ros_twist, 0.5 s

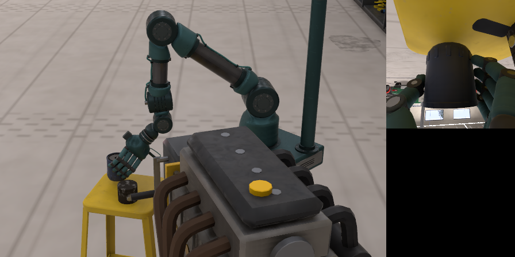R 451 -329 728, 56 -43 -71, 60 80 0, 75, tips 0 -49 144, 35 39 146, 12 45 147, -12 44 147, -35 37 146. Camera 1616 1356 1803, -62 -67 -41, -73 68 0

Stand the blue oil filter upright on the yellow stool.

twist: {linear: {x: 0.000, y: -0.001, z: -0.034}, angular: {x: 0.00, y: 0.00, z: 0.00}}
gripper: {position: 0.076}
thumb: {thumb_x: 0.000, thumb_y: -0.051, thumb_z: 0.006}
index: {index_x: 0.000, index_y: 0.020, index_z: 0.002}
middle: {middle_x: 0.000, middle_y: 0.032, middle_z: 0.002}
ring: {ring_x: 0.000, ring_y: 0.031, ring_z: 0.002}
little: {little_x: 0.000, little_y: 0.014, little_z: 0.002}
